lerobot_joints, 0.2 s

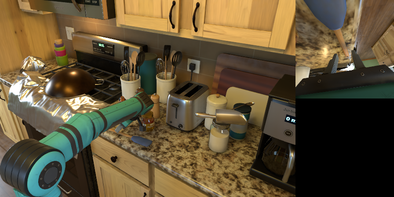R joints -10 -2 107 39 77 -98, 602 231 44, -8 60 -79, -99 -14 0, 42. Camera -76 -499 752, 68 55 -48, 62 -79 -2
{"j1.pos": -9.8, "j2.pos": -2.0, "j3.pos": 107.0, "j4.pos": 38.5, "j5.pos": 76.9, "j6.pos": -97.7, "grip.pos": 38}

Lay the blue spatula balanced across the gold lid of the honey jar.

{"j1.pos": -9.8, "j2.pos": -1.9, "j3.pos": 107.4, "j4.pos": 38.6, "j5.pos": 76.5, "j6.pos": -98.1, "grip.pos": 38}
